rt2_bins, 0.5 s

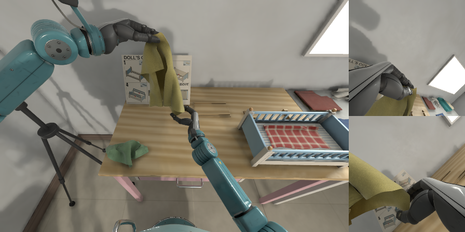R 548 -10 971, 59 81 -6, 81 -59 0, 35, tips 15 22 125, 21 72 125, 4 72 126. L 531 50 1282, 0 -98 -21, -100 0 0, 0, tips 12 -43 124, 21 -49 125, 3 -50 128. Base. Head 0 49. Camera 127 0 1419, 66 0 -75, 0 -100 0

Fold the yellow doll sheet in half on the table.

0 128 128 128 128 128 128 213 128 132 128 128 123 128 128 122 127 128 128 128 128 128 128 255 128 128 128 128 128 128 128 128 128 128 128 128 128 128
